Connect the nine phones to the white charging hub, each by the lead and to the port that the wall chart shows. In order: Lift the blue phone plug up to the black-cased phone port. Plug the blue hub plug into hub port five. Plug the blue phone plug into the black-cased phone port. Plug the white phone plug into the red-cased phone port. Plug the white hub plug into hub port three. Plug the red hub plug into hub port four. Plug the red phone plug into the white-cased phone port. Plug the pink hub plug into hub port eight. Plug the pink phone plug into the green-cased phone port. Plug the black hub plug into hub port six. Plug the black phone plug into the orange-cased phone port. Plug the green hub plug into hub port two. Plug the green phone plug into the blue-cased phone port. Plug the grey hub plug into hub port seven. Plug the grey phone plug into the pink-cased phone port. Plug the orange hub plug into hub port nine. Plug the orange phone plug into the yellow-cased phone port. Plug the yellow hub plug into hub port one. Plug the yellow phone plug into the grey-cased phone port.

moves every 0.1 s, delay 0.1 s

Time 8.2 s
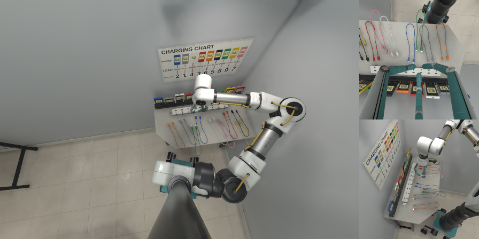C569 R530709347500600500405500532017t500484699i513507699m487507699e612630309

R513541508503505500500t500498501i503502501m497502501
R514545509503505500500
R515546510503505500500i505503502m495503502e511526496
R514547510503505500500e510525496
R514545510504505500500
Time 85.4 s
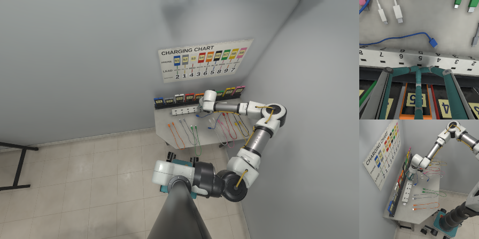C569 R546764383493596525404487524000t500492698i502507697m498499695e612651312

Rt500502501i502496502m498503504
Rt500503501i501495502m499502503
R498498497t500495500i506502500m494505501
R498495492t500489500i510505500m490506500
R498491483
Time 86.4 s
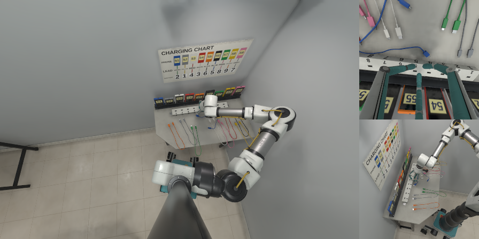C569 R545757370493597525403488519023t500482700i516509700m485509700e618647307

R491506489495463496500e498502502
R491511497495460496500
R491512500495462497500
R493510500497470499500
R494507499498479500500
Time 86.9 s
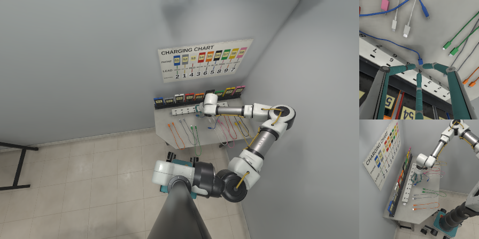C569 R541760365487598512407492464023t500482700i516509700m485509700e616646309

R497503498499489500500
hold
hold
hold
R499507499
R499516499500499500500
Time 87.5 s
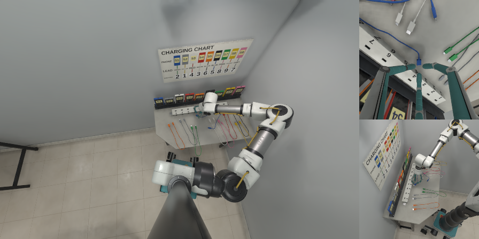C569 R540761365486598509411491455023t500482700i516509700m485509700e615646309

R500524499
R500526500
R500522499e497512503
R499516499
R499509500
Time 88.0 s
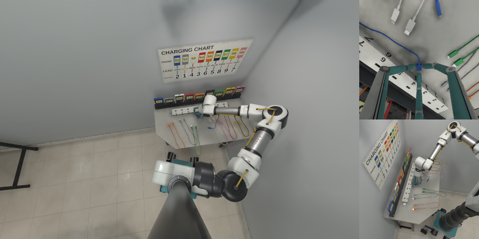C569 R540771364485599509412491454023t500482700i516509700m485509700e614652311

R499506499
hold
hold
Rt500502500i498498500m503498500
Rt500504500i496497500m504497500
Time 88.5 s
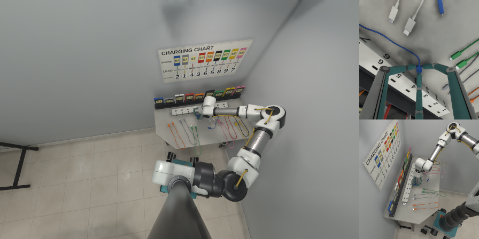C569 R541773365485598510411491454023t500483699i515509699m485509700e614653312

hold
Rt500501500i499499500m502499500
R500503498500500499500t500504498i494497497m507496497
Rt500508497i489494496m512493495
Rt500508497i489493496m513492495
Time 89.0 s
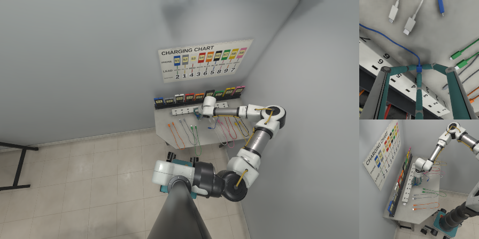C569 R540773365485598510412491454018t500486699i513508699m486509699e614653312

Rm511493497
R500501498m509495498
R500498498m508495498
R500493498i489492496
R499484498m506496499
R499477498
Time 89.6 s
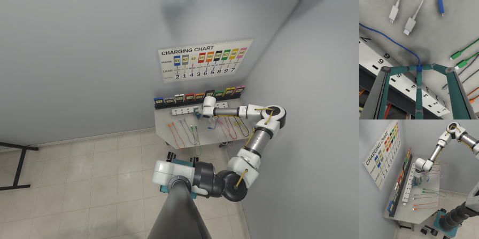C569 R541773365486598510412492454013t500486698i512508699m490506697e614653311

R498479499
Rt500508498i491491496m506498498
hold
hold
Rt500505498i495492497m502500499
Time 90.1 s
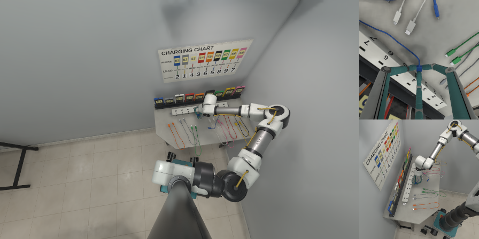C569 R540767364486599510411492454013t500487699i512508699m490506698e615650310

hold
R500498499500502500500i494491497m501500500
R501499500499506500500
R503499500497514499500
R506499501494524498500
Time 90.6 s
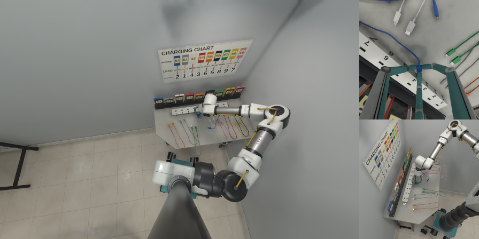C569 R541767365486599510410492456014t500486698i513507699m491506698e615649310

R508499502493532496500
R509499502492537495500
R510499502493539495500m499500500e491496507
R510499501493539495500e491496507
R509499501495534495500e492496506
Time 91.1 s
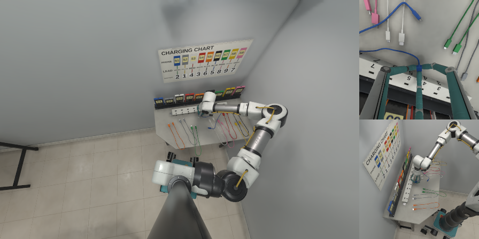C569 R545767365494600504400494501014t500486698i513507699m491506698e612650312

R506499501496525496500
R503499500498515497500
hold
hold
R499499499
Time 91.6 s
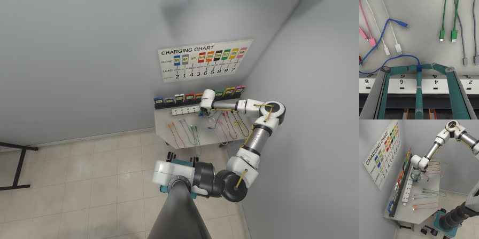C569 R548766365500600500407500536014t500486698i513507699m490506698e610648314

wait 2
R498499503t500504499i494494498
R498499507i495495498m499501501
R497499510t500503499
R497499510t500502500i496497499m501499500
R497496508502500500500m502499499
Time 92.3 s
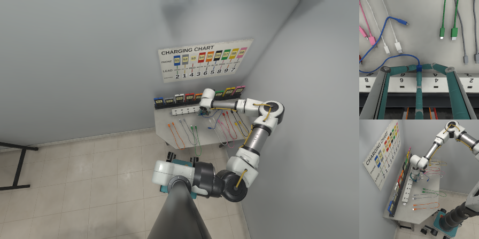C569 R548766367500600500407500536015t500486699i513507699m489507699e609649315

R498494506503500500500t500503499i495496498
R498491505506500501500i496496498
R499491504508500501500
R498492503510500502500
R499493502511500502500
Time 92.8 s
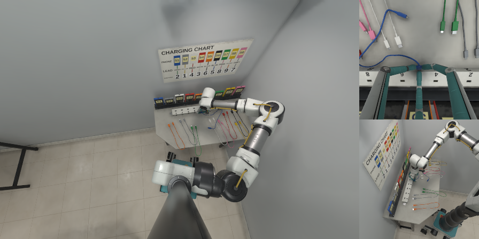C569 R548764371499600506407497536014t500485699i512507699m491506698e610648314

R498494502513500502500
R498494502514500502500e517504486
R498495502516500503500
R499496502517500503500i496497499m501499500
R499498499518500503500
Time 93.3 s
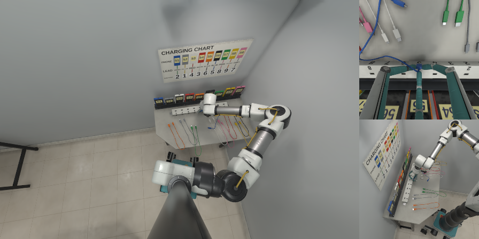C569 R547762374496596527407487534014t500485699i512507699m491506698e618651307

R499499497518500503500
R499499496513500502500
hold
R498498499503500501500
hold
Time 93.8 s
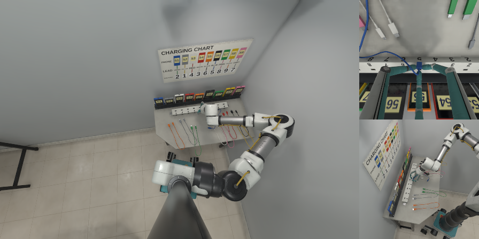C569 R547761375493589544407478531013t500485699i512508699m492505698e623658302

hold
hold
hold
R499498498t500504499
R499497497t500505499i495496498m501499499
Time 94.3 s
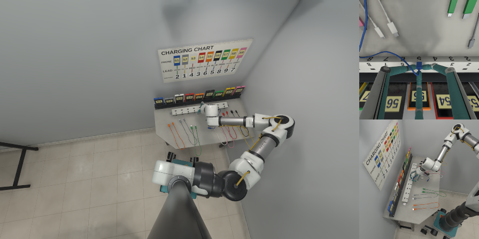C569 R547761375493589545408477530013t500485699i512508699m492505698e624658301

R499492495
R499488496499500499500m502499499
R499488500495500499500i495495498e496481505
R498491506490500498500
R497495513488500498500
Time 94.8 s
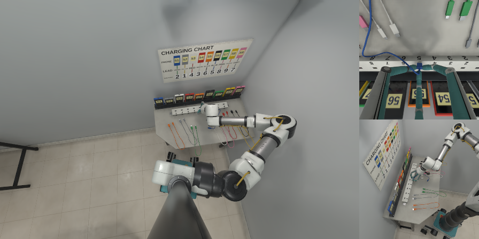C569 R547758374493590544408478531011t500486699i511509699m494504697e624656301

R495496518488500498500t500505499i494494498
R495498520490500498500t500504499i495495498
R496498520491500498500
R496499517493500498500t500505499i495494498
R497499514495500499500
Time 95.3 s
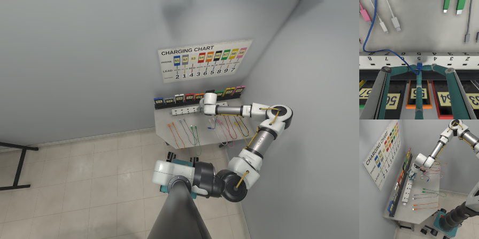C569 R546758380495596529407485534010t500487699i511509699m494504697e615647310

R497498508
hold
hold
hold
hold
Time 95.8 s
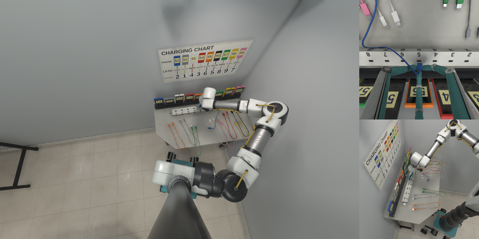C569 R546758383496597524407488534010t500487699i510509699m494504697e611646313

R499500500i494493498m501499500
hold
R499501499
Rt500506498i494493497m502499500
hold
R499500499
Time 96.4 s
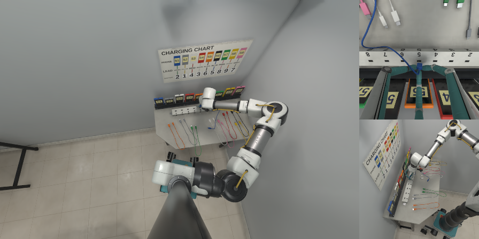C569 R546758383496597524407488534008t500487699i510509699m496502697e611647313

hold
hold
hold
R499499499500497499500
R499499498501494498500
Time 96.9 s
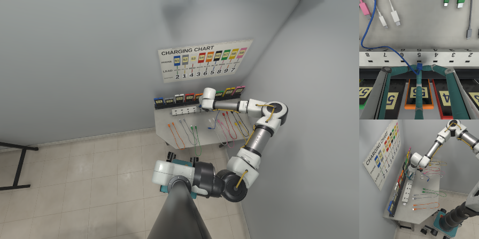C569 R546759383496597524407488534008t500487699i509510699m496502697e611647313

R499499498501491497500
R499499498502491497500
R499500499
R499501500501497499500
R499502500
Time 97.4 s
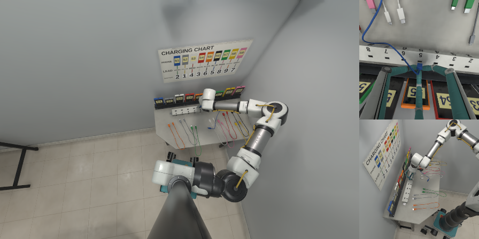C569 R546759383497597526403490524008t500487699i509510699m496502697e611647313

R499502500
hold
hold
hold
R499499498500499500500
R500500498
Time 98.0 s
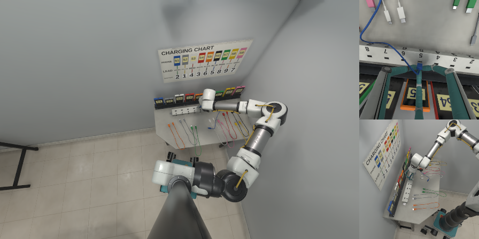C569 R546760383497597526403490523008t500487699i509510699m496502697e611647313

R500501498
R499501499
R498501500
R498501500500499500500e500499500
R498502500500496500500e500499500
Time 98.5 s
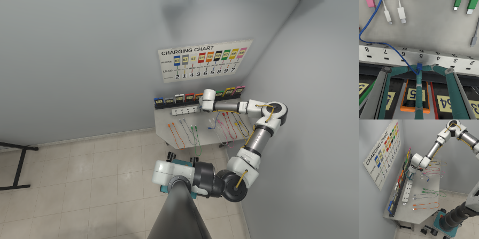C569 R546761383496597526403490523008t500487699i509510699m496502697e611647313

R498502499500493500500e501497499
R497501498500493500500t500507498i493492497m501499499
R497501498500495500500t500508498i492491497m503498499
R498500498500501500500t500510497i490489496m505497498
R500500498500506500500t500511496i489488495m506497497
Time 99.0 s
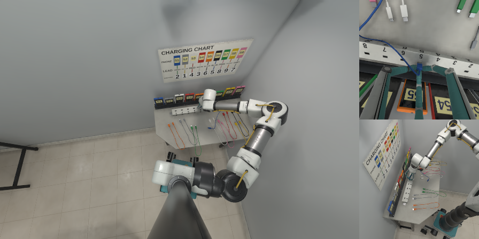C569 R545760383494597525402490515007t500487699i508510699m496502697e611646313

R501500499500510500500t500513496i487487494m508496497
R502500499500511500500t500514496i485486493m509495496
hold
hold
R499501499500495500500m509495496
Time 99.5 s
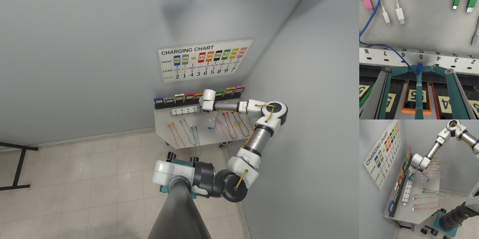C569 R546760383497597526404490526005t500489699i508511699m498501696e611647313

R498501499500490500500
R498501499500490500500
hold
hold
hold
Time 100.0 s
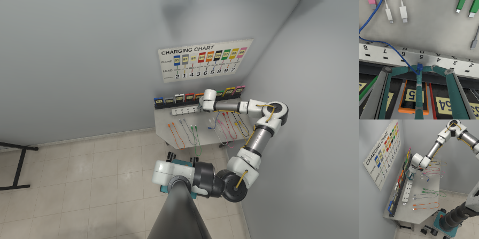C569 R546761383494597525402490517005t500489699i507511699m498501696e612647313

hold
R498501500500497500500
R498502500500495500500
R498502500500498500500
R499502499500502500500
R499503499500500500500
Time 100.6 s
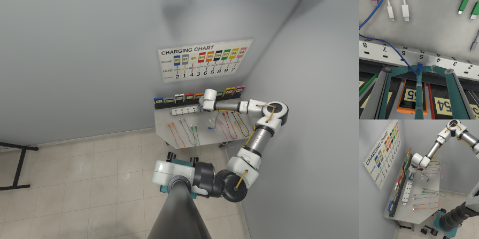C569 R546761383493597525401490514005t500489699i507511699m498501696e612647313

R498503499500495500500e505507497
R498503499500496500500e505510497
R499503498500501500500e506514497
R499503498500501500500e505511498
R499503498500498500500
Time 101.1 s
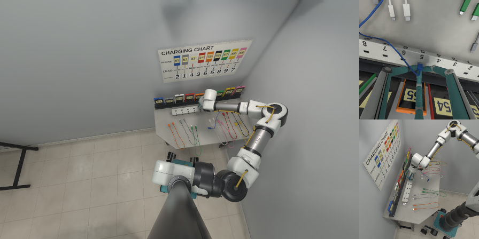C569 R546762384493596525401490512005t500489699i507511699m498501696e612649312

hold
hold
hold
R498504498500505500500
R498504498500508500500
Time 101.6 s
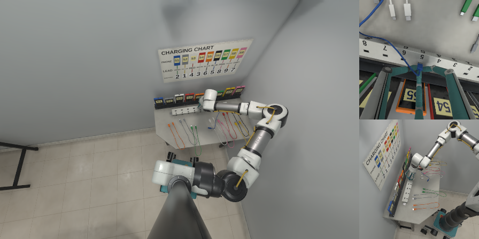C569 R546761384493596525401490510005t500489699i507511699m497501696e613650312

R498504497499504500500
R498504498499498500500
R499505498500498500500
R499505498500502500500
R499505497500501500500
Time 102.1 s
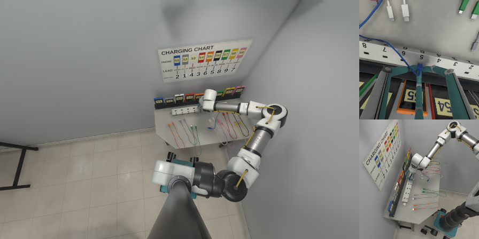C569 R546761384493596526401490514005t500489699i507511699m497501696e613651312

R498505497499497500500
hold
R499505498499499500500
hold
R498505498
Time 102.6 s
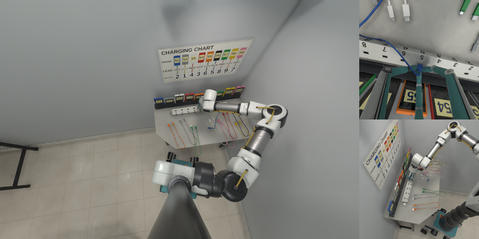C569 R546762384493596525401490513005t500489699i506511698m497501696e613651312

R498505498500501500500
hold
hold
hold
R498505497499498499500
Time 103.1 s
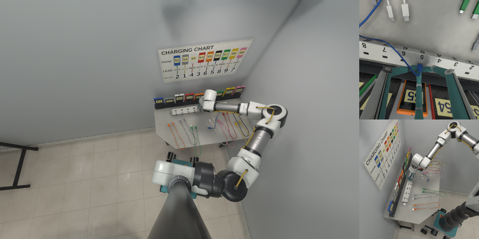C569 R546762384493596526402490514005t500489699i506511698m497501696e613651312

R498505497499496499500
R498506497500493500500
R499506498500492500500
R499507497500497500500
R499507497499503500500
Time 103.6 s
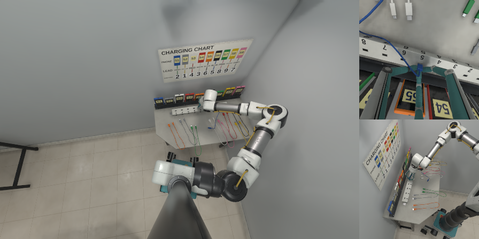C569 R546762384492596526401490506005t500489699i505511698m497501696e614651312

R498507497499502500500
R498506497499498500500
R498506497499497500500
R499506497499500500500
hold
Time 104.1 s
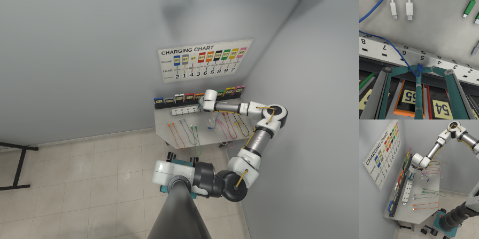C569 R546762384492596525401490506005t500489699i504511698m497501696e613651312

hold
R498506497i490484495
hold
hold
R498505497500501500500
R499503497500502500500
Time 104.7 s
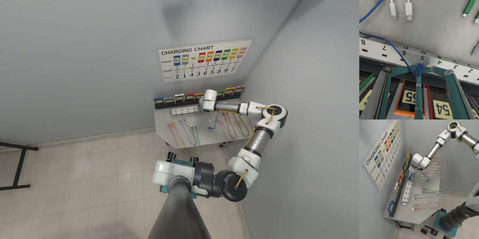C569 R546763384492596525401490508005t500488699i504511698m497500696e613652312

R499502498499503500500
R499501498499503500500t500514495i491483494m511496495
hold
R498501498500502500500
hold
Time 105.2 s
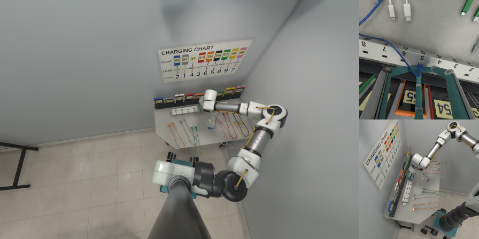C569 R546762383493597525401490511005t500489699i505511698m497501696e613652312

hold
R499501499
Re499497501
hold
hold
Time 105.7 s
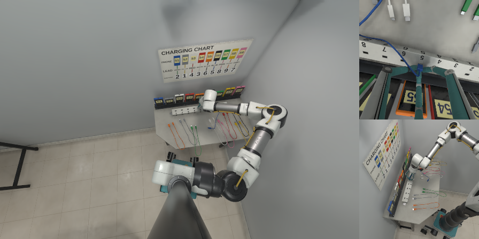C569 R546762384493596525401490512005t500489699i505511698m497501696e613652312

hold
R498500498t500515495i488481494m512495495
Rt500516494i487480493m513494494
hold
Rt500512496i488487495m510496496
